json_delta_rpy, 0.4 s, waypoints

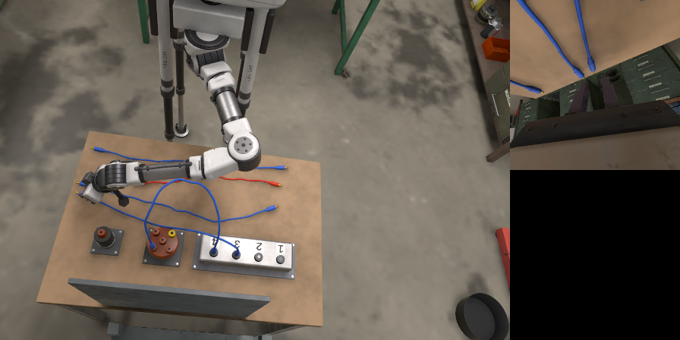R 638 -321 73, -8 -58 -81, 97 -23 7, 25. Base. Camera 1092 66 1256, -45 11 -88, -7 98 16

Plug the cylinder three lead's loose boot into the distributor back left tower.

{"arm": {"position": {"x": -3.5, "y": -21.5, "z": -38.9}, "rotation": {"roll": -0.5, "pitch": 4.2, "yaw": -2.1}}}
